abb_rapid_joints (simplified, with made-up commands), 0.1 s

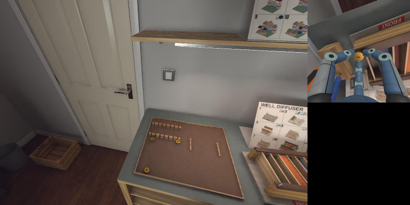R joints 52 52 57 4 68 -98, 401 -518 992, -1 -1 -100, 71 70 -1, 22, tips 0 -20 146, 16 9 146, -16 9 146. Torso joints 307. Base. Camera 55 229 1574, 78 18 -60, 22 -98 0
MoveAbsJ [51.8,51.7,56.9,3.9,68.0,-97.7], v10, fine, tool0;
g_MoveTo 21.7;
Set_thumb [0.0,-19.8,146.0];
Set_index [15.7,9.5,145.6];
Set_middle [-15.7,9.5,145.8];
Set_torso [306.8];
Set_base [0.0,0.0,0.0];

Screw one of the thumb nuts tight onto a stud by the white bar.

MoveAbsJ [51.8,51.6,57.2,3.7,67.8,-72.1], v20, fine, tool0;
g_MoveTo 6.9;
Set_thumb [0.0,-13.3,143.6];
Set_index [6.5,4.2,140.9];
Set_middle [-6.4,2.7,140.8];
